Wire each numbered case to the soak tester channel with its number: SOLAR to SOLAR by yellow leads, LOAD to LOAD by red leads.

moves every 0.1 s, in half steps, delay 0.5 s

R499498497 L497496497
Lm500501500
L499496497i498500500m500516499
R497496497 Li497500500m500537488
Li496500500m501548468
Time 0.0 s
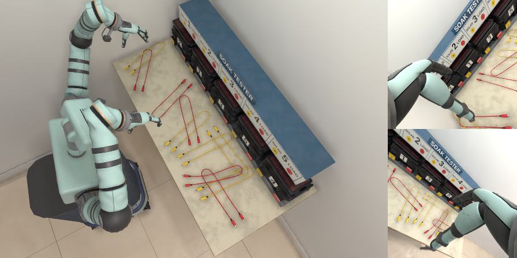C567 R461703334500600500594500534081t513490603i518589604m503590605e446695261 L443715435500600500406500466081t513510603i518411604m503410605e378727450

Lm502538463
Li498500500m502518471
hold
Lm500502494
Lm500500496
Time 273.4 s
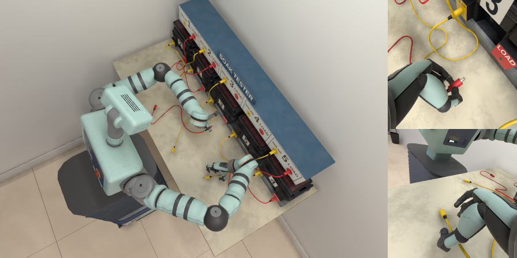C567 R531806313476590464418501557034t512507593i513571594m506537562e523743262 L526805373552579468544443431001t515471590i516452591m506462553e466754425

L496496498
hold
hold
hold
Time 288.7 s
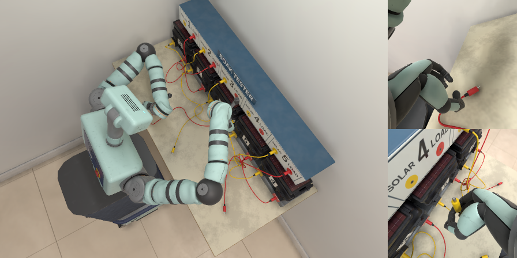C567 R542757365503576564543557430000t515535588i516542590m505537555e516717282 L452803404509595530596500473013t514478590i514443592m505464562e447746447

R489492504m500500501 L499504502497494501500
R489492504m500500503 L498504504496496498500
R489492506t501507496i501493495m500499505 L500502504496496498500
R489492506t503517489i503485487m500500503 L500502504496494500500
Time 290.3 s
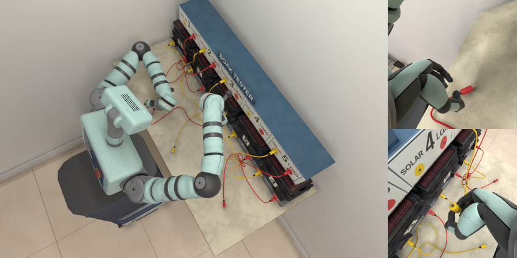C567 R535753371504576564543557430000t514535589i516542591m506538553e514714287 L453808407502598521599500488013t514478590i514443592m505464562e440751453

R489492504t505522483i506480481 L497504501
R489492506 L498504499
R491494507 L500504500
R491494505m500500501 L499502502
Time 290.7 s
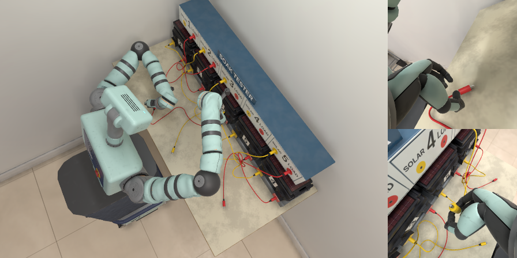C567 R533752372504576564543557430000t514534589i516542591m506538551e514713288 L453809408502598519600500490013t514478590i514443592m505464562e439752455

R489492504t505522483i506479480 L497502501
R487492505 L497504501
R489492506 L499504502
R489492506 L499504502
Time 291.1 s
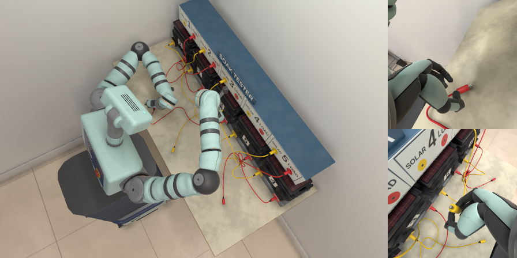C567 R531751374504576564543557430000t514535589i516542591m506538552e513712289 L453811409502598519600500490013t514478590i514443592m505464562e439753455

R489492504 L497504501
R489492504 L497504501
R489492504 L497504501
R491492507 L497504501
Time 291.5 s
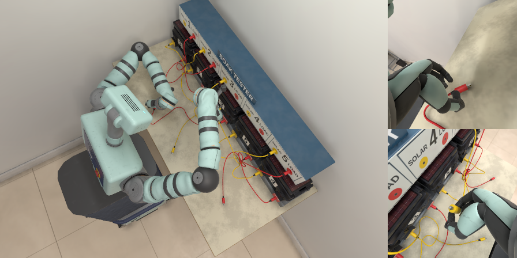C567 R529751375503576564543557430000t514535590i516542591m506538552e512712291 L453812409502598519600500490013t514478590i514443592m505464562e438754455

R491492507 L499504502
R489492504 L499504502
R489492504 L498502499
R489494504 L498502499
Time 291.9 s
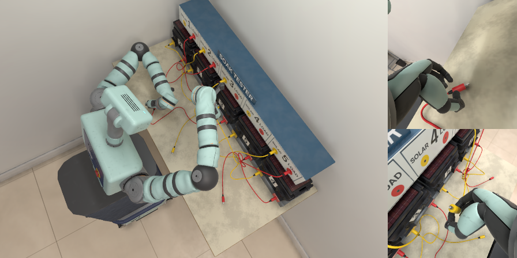C567 R527750377503576564543557430000t514535590i516542591m506538552e512711292 L453813410502598519600500490013t514478590i514443592m505464562e438755455

R489494504 L498504499
R489492506 L498504499
R489492506 L498504499
R489492504 L498504499
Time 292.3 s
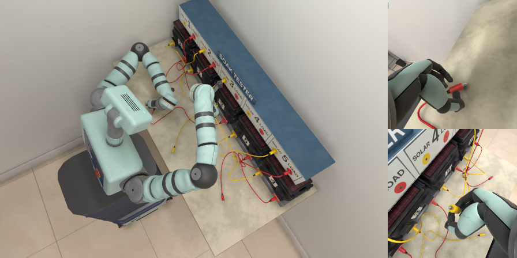C567 R526748378504576564543557430000t514535590i516542591m506538552e511710294 L453815410502598519600500490013t514478590i514443592m505464562e438755456

R489492504 L498504499
R489492504 L498504499
R492494503t504520484i505480482m500500499 L498502499
Rt503516488i504484486m500501498
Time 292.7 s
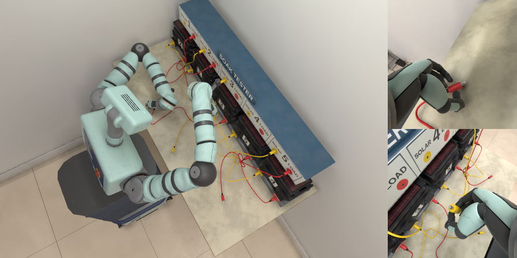C567 R524748380503576564543557430000t514535590i516542591m506538552e510710295 L453816410502598519600500490013t514478590i514443592m505464562e438756456

Rt503512492i504487490
Rt502507495i503492494m500501498
Rt501502498i502496497m500501498
Rt500499499i501499499m500499500
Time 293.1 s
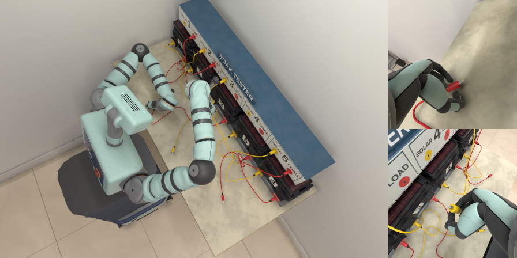C567 R522747381504577564543557430000t514535590i516542591m506538552e509709297 L453818411502598519600500490013t514478590i514443592m505464562e438757456

Rt500499499i501500499m500498503
Ri499502500m500498505 L499496497
R499496497m500499505
Rt501505497i500496496m500499504
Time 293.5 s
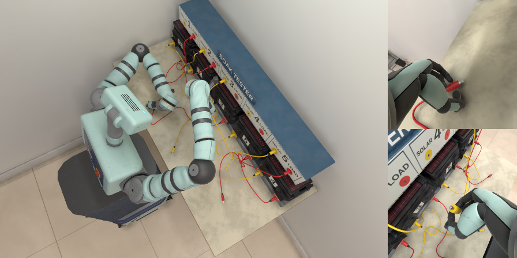C567 R522747381503576564543557430000t514535590i516542591m506539550e509709297 L453818411502598519600500490013t514478590i514443592m505464562e438757456

Rt503514491i503487489
Rt504520484i504481482m500500501
Rt504516489i504485488m500500498
Rt504515491i504485489
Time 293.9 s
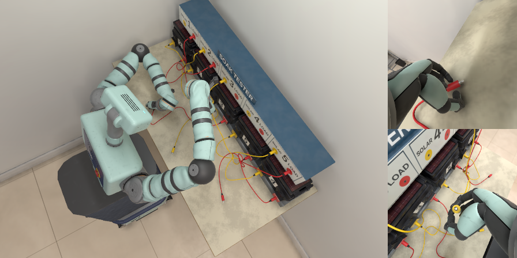C567 R522747381503576564543557430000t514533589i517544591m506537553e509709297 L453818410502598519600500490013t514478590i514443592m505464562e438757456

R496494498t505520485i505480483m500500498
R493486501m500501498
R488476503t505521484i505480482
R484468506
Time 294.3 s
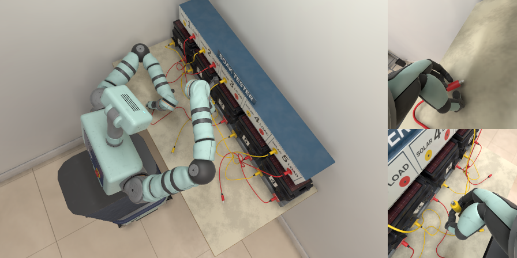C567 R522746381503576564543557430000t514535588i516543590m506537556e509709297 L453818410502598519600500490013t514478590i514443592m505464562e438757456

R482462507t505519486i505482484m500501498
R482460507t504515489i504485487
R482460507t503511493i503489491m500501498
R483464508t502506496i502493495m500501498
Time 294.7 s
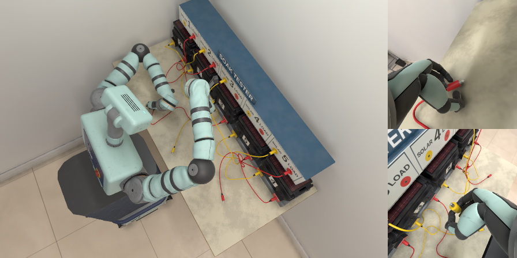C567 R521745381503576564543557430000t514535589i516542590m506537553e509708297 L453818410502598519600500490013t514478590i514443592m505464562e438757456

R484468506t501501499i501497498
R488476503t501498500i501501500m500499500
R493486497500502500500i501502500m500499503
R495506482498512499500m500498505
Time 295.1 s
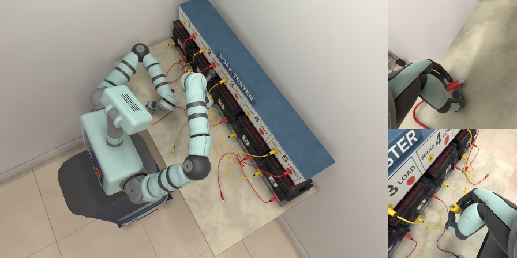C567 R518737383503576564543557430000t514535589i516542591m506538551e505705299 L453818410502598519600500490013t514478590i514443592m505464562e438757456

R496526468494520499500t500501499i500499499m500499505 L499498497
R495540456492528499500t502511494i502489493m500499504
R496550448492534499500t504519487i504482485m500500502
R494552447489536500500t504520485i505481482m500500499
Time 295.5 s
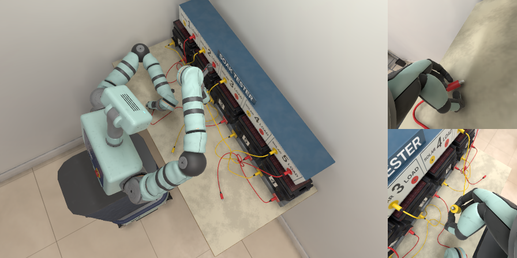C567 R515731385504577564543557430000t514533589i517543591m506539550e502702302 L453818410502598519600500490013t514478590i514443592m505464562e438757456

R494552449489536500500t504516488i505484486m500500498
R493554451489536500500t503512492i504489491
R493556451489536500500t502508495i503493495m500500498
R493558456489536500500t501503498i502497498m500500498
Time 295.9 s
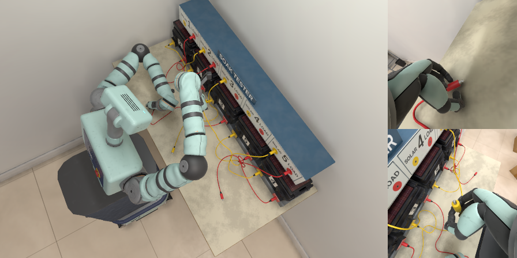C567 R515739377515579559530554421000t514534588i516542590m506537555e502702299 L453818410502598519600500490013t514478590i514443592m505464562e439757456

R491558459488536502500t501498500i501501500m500500498
R491560461487536505500i501502501m500501499
R491560466485536509500m500500502
R490560467485536509500i500500499m500500503
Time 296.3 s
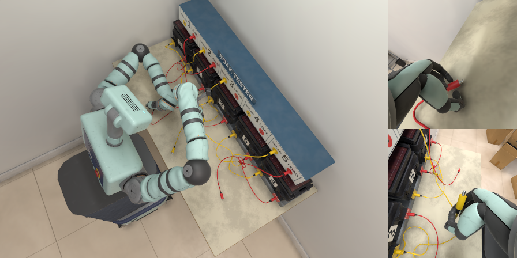C567 R514751366531583547507547412000t514535588i516542590m506537554e505704295 L453818410502598519600500490013t514478590i514443592m505464562e439757456

R489560469485536509500t502510495i502490493m500499504
R489562469485534509500t503519487i503483485m500500502
R488562468485534509500t504521485i505482484m500500499
R488560468487536510500t503516489i504486488m500500498
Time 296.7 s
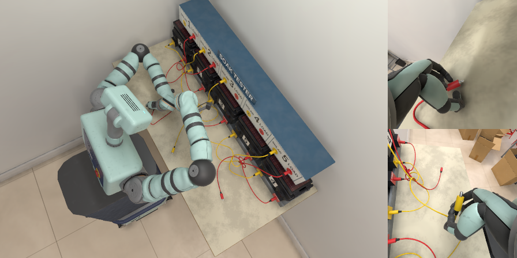C567 R513765356540587529481539410000t515533588i517544591m506537552e510709295 L453818410502598519600500490013t514478590i514443592m505464562e439757456

R488560467488536508500t504519486i505481484m500500498e525542502
R488558462489536510500t504520485i505480483m500501498
R487556460493536512500
R488554458494536513500i505482483
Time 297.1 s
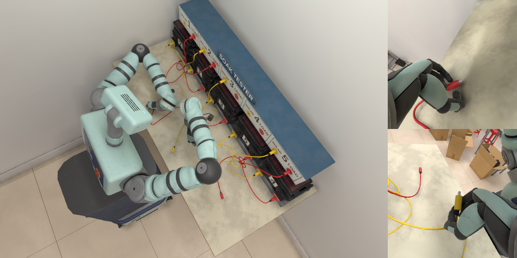C567 R511782348538592505452525416000t515535588i516542589m506537555e517719299 L453818410502598519600500490013t514478590i514443592m505464562e439757456

R491552455496536514500t503517488i504485487m500501498
R494548449496536514500t502512491i503489490
R495546446496536514500t502508494i503493494m500501498
R502542440497536512500t501503497i502497497m500501498
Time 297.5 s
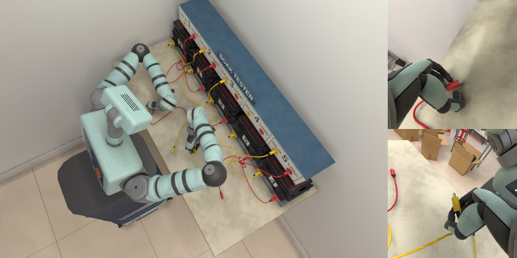C567 R508794341532594490431515429000t514535589i516542590m506537553e521726298 L453818410502598519600500490013t514478590i514443592m505464562e438757455

R506538435499530508500t500498500i501501500
R512534433498524504500i501502501m500499502
R514528436499518502500t500500501i499498499m500498504
R513520451500512500500t502511494i502489492m500498506
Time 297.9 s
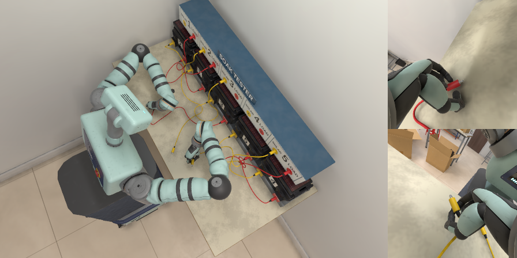C567 R506806330518596479413505451000t514535589i516542590m506539551e527737288 L453818410502598519600500490013t514478590i514443592m505464562e438757455

R508510466498506499500t504519487i504481484m500499504
R503502484498502499500t504522483i505480481m500500501
R499498497i505480483m500501499
Rm500501498
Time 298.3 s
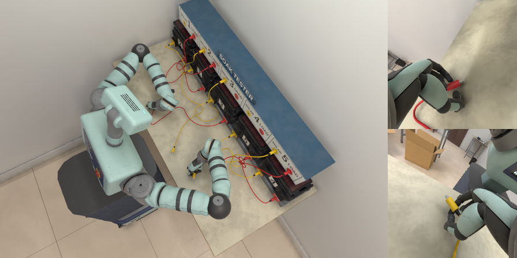C567 R508815316507597475404500471000t514533589i518544591m506539551e526744272 L453818410502598519600500490013t514478590i514443592m505464562e438757456

Rt505522483i506480482
Rt505523482
Rt504521484i505482483
R497496501t503518488i504484487m500500498
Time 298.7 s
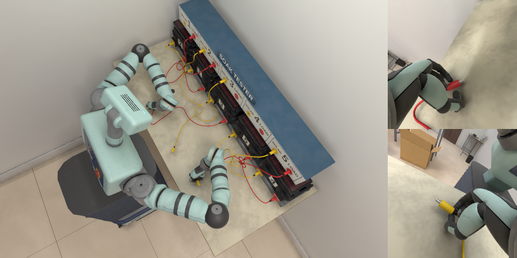C567 R510817310506597475403500475000t514534589i516542590m506537555e524745264 L453818410502598519600500490013t514478590i514443592m505464562e438757455

Rt503514492i503487491
Rt502512493i502489492
hold
Rm500500501
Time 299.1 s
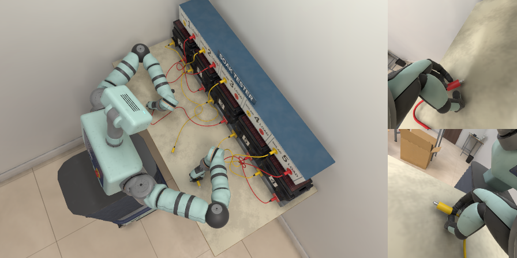C567 R510817310506597475403500475000t514534590i516541591m506538553e524745264 L453818410502598519600500490013t514478590i514443592m505464562e439757455

Rt502512493 Li500501500
R497500501t501509495i501492494m500500502 L498498499512500498500t501495500i501505500
R497502501t501499499i500503499m499499505 L498498499527500499500
Rt500489501i498514500m499499506 L498498499522500499500i501505500
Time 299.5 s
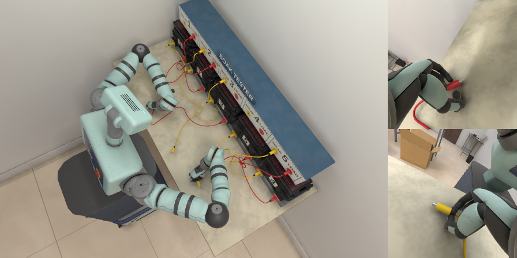C567 R510817310506597475403500475000t514534590i516541591m506538551e524745264 L453818410502598519600500490013t514478590i514443592m505464562e439757455

Rt500487501i498516501m500498507 L498496499510500498500i500505500
R498498499i498513501m500499506 L496496498503500499500i500505500
Lt500499500i500505500
Ri499502500
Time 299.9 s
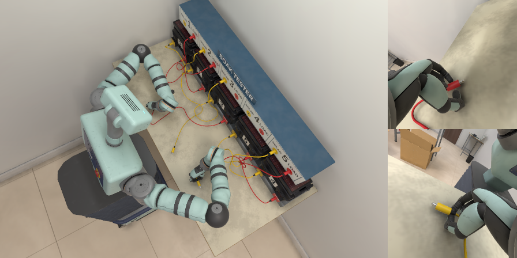C567 R510818310506596475403500475000t514534590i517541591m506538553e525745265 L453818411503597525600500490010t514476590i515445592m505464562e440757455

Rm500501501 Lt500495497i501506496m500500499
R498494499 L500494500t501486492i503514490m501500498
R497488501 L498488499t503478485i505520483m501500497
R497482501491502496500t500499499 L506470496498502499500
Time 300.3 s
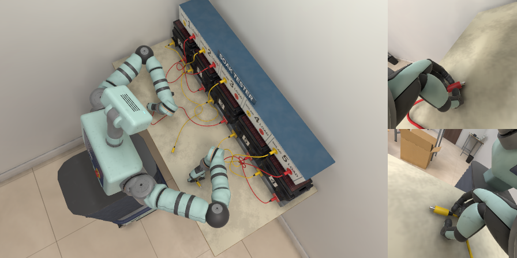C567 R510818310506597475403500475011t514523591i515557592m505536561e525746265 L453818410503594533600500490004t515473590i515450592m505464562e443756452

R497478501479502493500 L519448491495506496500t503477486i505521484m500500497
R497476501471500492500 L535436485490512489500t502480488i504520486
R498478499466500492500 L549432478484522482500t502484490i504517489m500500497
R497482501465500491500 L560432472480526480500t501488493i503513492
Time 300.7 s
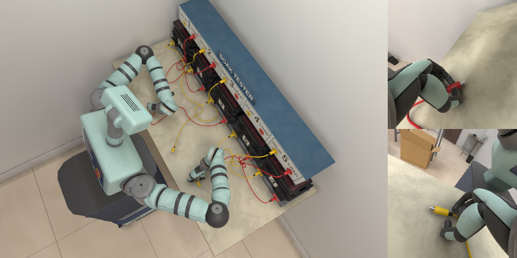C567 R510818310506597475403500475013t514521591i514558592m505537562e525745265 L453817410503595533600500490002t515472590i516452591m505464561e444756452

R497486501465500491500 L568432468482526481500t501490494i502511493m500500497
R497490501475500493500 L574434469486526481500t501488493i503513492
L577436468489526480500t501485491i503515490m500500498
L579436464489526480500t502483490i503517488m500499498
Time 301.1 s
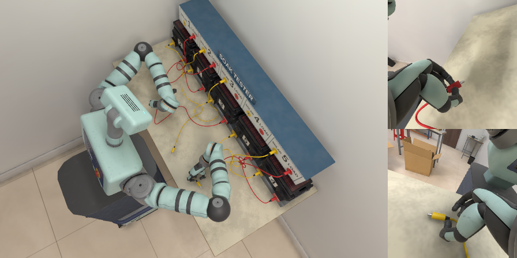C567 R510813310511590459403500476014t514521590i514558592m505537562e526744270 L460806408511596526598494483001t515471590i515452592m506464558e444749451

L580438465489526480500t502480488i504519486
L583442469491526481500t503478486i505520484
L585444469494526480500t503477485i505521483m500499499
L585446469494526480500e524484460
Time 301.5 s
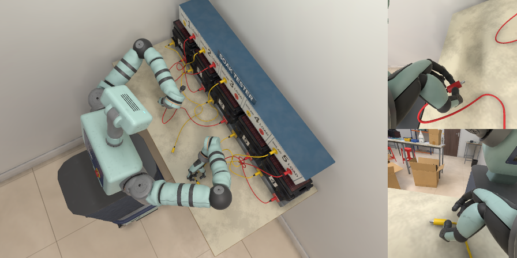C567 R510811309515579440403500476014t514521590i514558592m505537562e528743280 L476792401528595510591477466001t515472590i516452592m506464555e445737446

L585446469494528478500e524488460
Re499494506 L584448473497528477500i505522482e520490463
L583452475498530475500
L580456480500530476500
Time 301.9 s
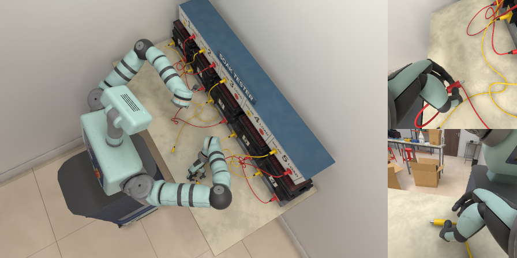C567 R510811309515579440403500476014t514521590i514558592m505537562e528743280 L495778393541591496578462451001t515472590i515452592m506463553e449729437

L576462485501526478500
L566472494501518483500
L552480501500510489500
L531488505
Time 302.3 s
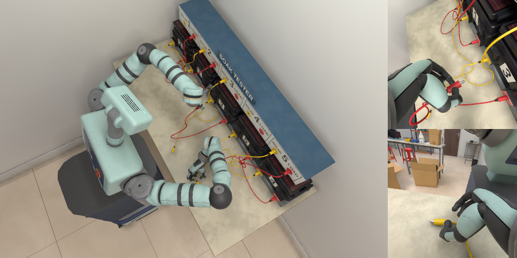C567 R510811309515579441403500476014t514521590i514558592m505537562e528742280 L515767386553583483560450438002t515471590i516452592m506462552e453724428

L511496505
Lt503480486i505520484
Lt502483490i504517488m500500499
Lt501487493i503513492m500499499
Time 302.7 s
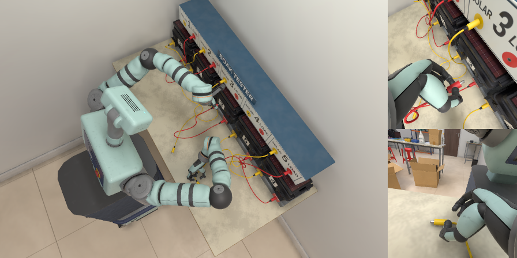C567 R510811309515579441403500476014t514521590i514558592m505537562e527742281 L533759382559576473541443428002t515471590i516452592m506462552e458723419

Lt501490494i503511493m500500499
hold
Lm500500501
L495498502
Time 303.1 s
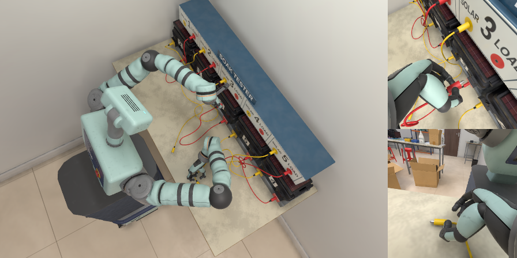C567 R510811309515579441403500476014t514521590i514558592m505537562e527742281 L534759383560576473540443428002t515471590i515452592m506462552e459724419

hold
hold
L497496501
hold
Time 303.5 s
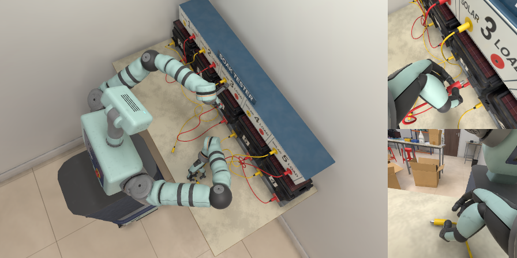C567 R510811309515579441403500476014t514521590i514558592m505537562e527742281 L534759383560575473540443428002t515472590i515453592m506462551e458724419

Lt501488494i503512493
Li503512492
R499500497500494500500 L505498504t501487493i503513492
R501508487500480500500 L527496518
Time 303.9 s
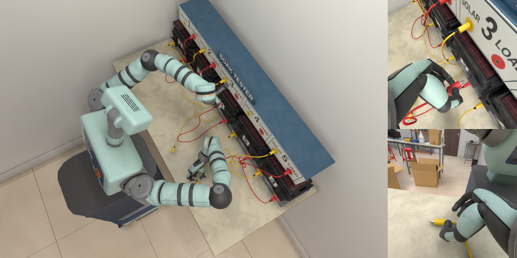C567 R510811309515579441403500476014t514521590i514558592m505537562e527742281 L534759383560575473540443428003t515472590i515453592m506462552e458724419

R502514479500468500500 L545496528500502500500
R503518477498464499500 L546496529t501484491i503515490
R502520481498468499500 L541496526500502500500t502482490i504517488
R500520489500478500500 L532496521t502480488i504519486
